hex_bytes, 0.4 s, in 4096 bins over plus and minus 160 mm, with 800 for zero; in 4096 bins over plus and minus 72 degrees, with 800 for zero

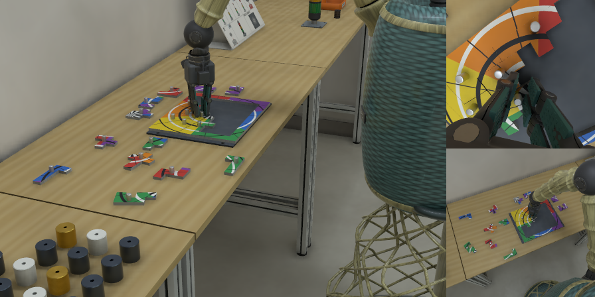R -77 714 1798, -1 100 0, 95 1 32, 18. Base. Camera 747, 0 43 90, 100 1 0

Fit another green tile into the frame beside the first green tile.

7FD7F6756800800800C49800800800
